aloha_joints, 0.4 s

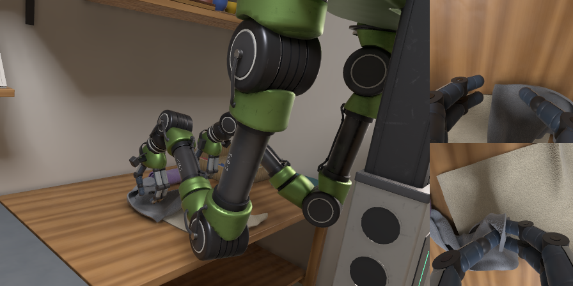R joints -17 1 127 -15 -78 -165, 518 -128 129, 20 0 -98, -98 4 -20, 0, tips 0 -7 143, 12 9 145, -12 8 144. L joints -22 8 116 -15 -86 -160, 524 78 100, 1 0 -100, 100 5 1, 43, tips 0 31 145, 12 -30 146, -12 -30 146. Torso joints 588. Base. Camera -285 772 533, 63 -74 -23, -74 -66 13
[-0.376, 0.145, 2.017, -0.270, -1.501, -2.790, 0.34, 0.000, 0.031, 0.145, 0.012, -0.030, 0.146, -0.012, -0.030, 0.146, -0.290, 0.014, 2.216, -0.258, -1.366, -2.875, 0.00, 0.000, -0.007, 0.143, 0.012, 0.009, 0.145, -0.012, 0.008, 0.144, 0.588, 0.000, 0.000, 0.000]

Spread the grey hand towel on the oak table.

[-0.428, 0.126, 2.002, -0.269, -1.477, -2.783, 0.35, 0.000, 0.030, 0.145, 0.012, -0.030, 0.146, -0.012, -0.030, 0.146, -0.279, 0.011, 2.207, -0.246, -1.361, -2.881, 0.00, 0.000, 0.011, 0.132, 0.012, -0.006, 0.138, -0.012, -0.006, 0.138, 0.588, 0.000, 0.000, 0.000]
